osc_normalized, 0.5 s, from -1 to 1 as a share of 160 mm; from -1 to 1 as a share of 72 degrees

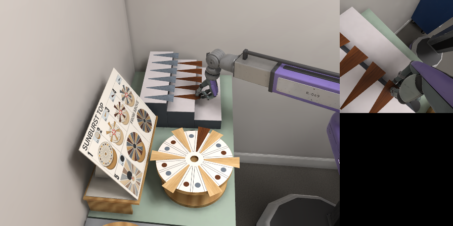R 649 -317 123, 71 3 -71, -70 -8 -71, 0, tips 15 40 122, 24 55 121, 7 56 123, -9 31 78, -19 32 71. Base. Camera 602 826 1109, 12 -71 -69, -99 -13 -4

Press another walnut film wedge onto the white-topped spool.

[0.000, 0.000, 0.000, 0.000, 0.000, 0.000, 0.99, 0.010, 0.074, -0.044, -0.011, -0.033, -0.018, -0.006, -0.031, -0.027, 0.000, -0.006, -0.026, 0.011, -0.008, -0.030, 0.000, 0.000, 0.000]
